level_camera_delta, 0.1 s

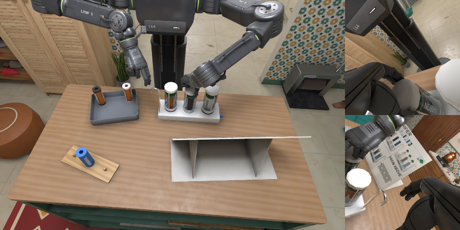R -109 527 574, 0 100 0, 52 0 -86, 70, tips 13 -2 105, 20 80 106, 6 80 106, -8 34 55, -18 33 50. L 91 611 583, 0 100 0, 40 0 -92, 50, tips 14 -8 104, 21 -70 105, 6 -71 105, -8 -37 47, -18 -35 43. Base. Camera 775, 1 80 59, 100 -2 0

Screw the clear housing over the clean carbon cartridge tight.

R500500500500500500501t500499500i500500500m500500500r500500500l500500500 L499500501500483500501t500500500i500499500m500499500r500500500l501501501 B500500500
